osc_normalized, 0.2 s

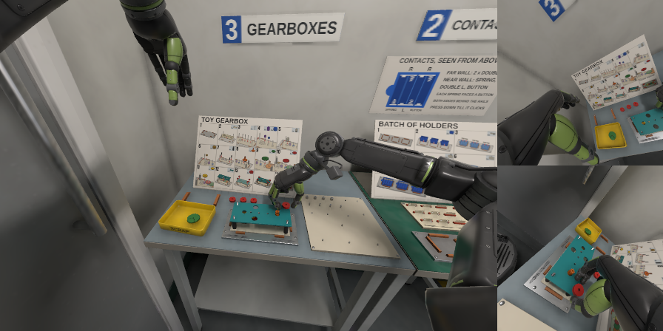R 441 -328 61, -3 -1 -100, 48 87 -3, 30, tips 15 25 124, 24 69 125, 6 69 125, -10 40 66, -21 39 60. L 523 -82 390, -1 0 -100, -94 34 1, 96, tips 15 12 123, 21 -106 124, 4 -106 125, -13 -107 121, -28 -104 102. Base. Camera 103 -41 446, 79 -37 -50, -42 -91 0

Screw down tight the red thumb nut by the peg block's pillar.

[0.001, -0.005, 0.003, 0.016, 0.010, 0.616, 0.39, 0.000, 0.000, 0.000, 0.000, 0.000, 0.000, 0.000, 0.000, 0.000, 0.000, 0.000, 0.000, 0.000, 0.000, 0.000, 0.002, 0.001, 0.000, 0.000, 0.000, 0.000, -1.00, 0.000, 0.000, 0.000, 0.000, 0.000, 0.000, 0.000, 0.000, 0.000, 0.000, 0.000, 0.000, 0.000, 0.000, 0.000, 0.000, 0.000, 0.000]
